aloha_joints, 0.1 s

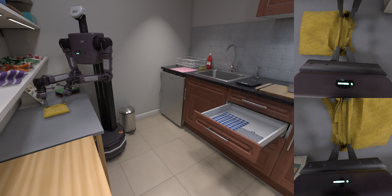R joints -2 -9 16 98 -36 -90 -125, 441 -216 823, 9 12 -99, 58 80 14, 28. L joints -1 -1 -71 90 49 -56 -17, 340 -139 824, 50 -21 -84, -58 -80 -14, 20. Torso joints 821. Base. Camera 1209 1013 1356, -87 -31 -39, -33 94 -2
[-0.020, -0.013, -1.231, 1.565, 0.853, -0.983, -0.294, 0.18, -0.043, -0.159, 0.279, 1.716, -0.636, -1.579, -2.177, 0.25, 0.821, 0.000, 0.000, 0.000]

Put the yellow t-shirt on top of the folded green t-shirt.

[-0.020, -0.015, -1.233, 1.563, 0.856, -0.983, -0.295, 0.31, -0.056, -0.160, 0.255, 1.729, -0.513, -1.580, -2.277, 0.31, 0.821, 0.000, 0.000, 0.000]
